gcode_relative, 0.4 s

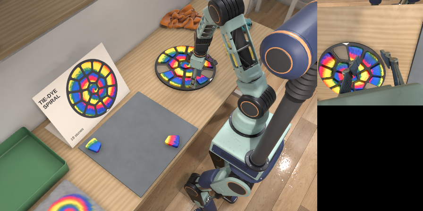R 379 -173 77, 0 -1 -100, -23 97 -1, 74. Base. Camera -95 760 1224, 36 -47 -80, -79 -61 0

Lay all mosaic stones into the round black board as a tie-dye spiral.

G91 G1 X26.3 Y90.9 Z0.7 A-0.4 B-0.2 C14.5 S74.4
